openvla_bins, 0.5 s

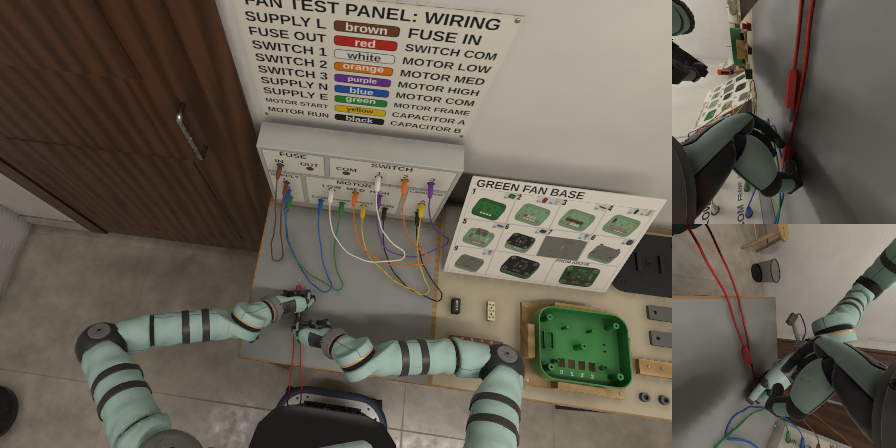R -58 229 1049, -3 -33 94, -100 6 -2, 10, tips 14 23 91, 14 56 92, 6 37 62. L -98 177 1156, 4 -33 94, -100 -5 2, 11, tips 14 -23 91, 14 -56 91, 5 -36 62. Base. Camera 1146, 0 -36 -93

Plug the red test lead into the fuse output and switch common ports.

128 128 128 128 128 128 33 128 128 128 128 128 128 128 128 128 128 130 131 128 128 128 22 128 125 128 128 130 128 128 128 128 128 128 128
